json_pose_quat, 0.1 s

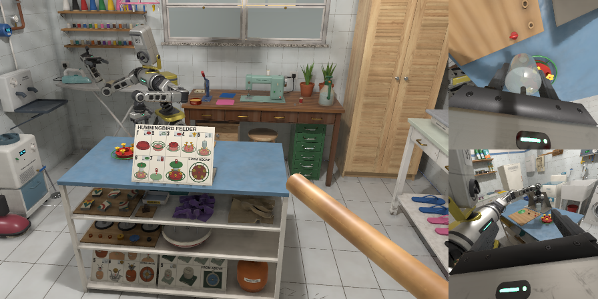R 367 -153 446, -22 97 -7, 97 23 6, 110. L 348 555 159, -1 0 -100, 97 26 -1, 56. Base. Camera 952 2349 880, -50 -76 -42, -84 55 0
{"right": {"position": [0.367, -0.153, 0.446], "rotation": [0.520, -0.438, -0.586, -0.442], "gripper": 0.110}, "left": {"position": [0.348, 0.555, 0.159], "rotation": [0.004, -0.610, -0.792, 0.002], "gripper": 0.056}, "base": [0.000, 0.000, 0.000]}

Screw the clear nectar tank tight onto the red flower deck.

{"left": {"position": [0.388, 0.527, 0.161], "rotation": [0.000, -0.543, -0.840, 0.000], "gripper": 0.047}}
